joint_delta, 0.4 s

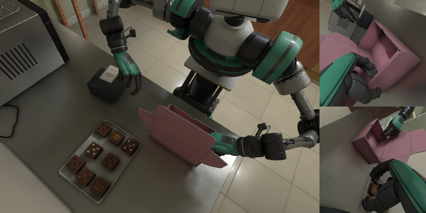R joints 96 82 -74 124 112 -60 -59, 446 -205 1027, 42 0 -91, -1 100 0, 55, tips 15 12 125, 24 82 126, 6 82 125, -10 40 66, -21 39 59. L joints 39 62 -21 120 96 -70 -56, 459 178 971, 34 -10 -93, -1 99 -11, 32, tips 15 -23 124, 24 -70 125, 6 -70 125, -10 -40 66, -22 -39 60. Torso joints 224. Base. Camera 731 106 1586, -45 -24 -86, -58 81 8

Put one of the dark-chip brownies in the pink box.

R479351501296500467410499t500501500i500500500m500500500r500500500l500500500 L395579619532590578458499t500500500i500500500m500500500r500500500l500500500 T499 B500500500
